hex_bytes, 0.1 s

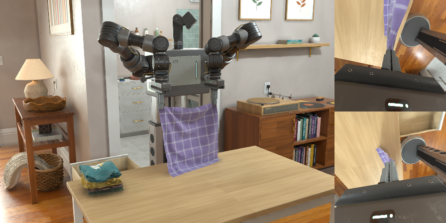R -38 318 1634, -3 100 5, -50 -6 86, 1. L 238 330 1797, 0 100 0, -50 0 87, 2. Base. Camera 1445, 0 21 98, 100 1 0

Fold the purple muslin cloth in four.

7EB85879C7E1806808FFF7EF83678D800800800FFF800800800
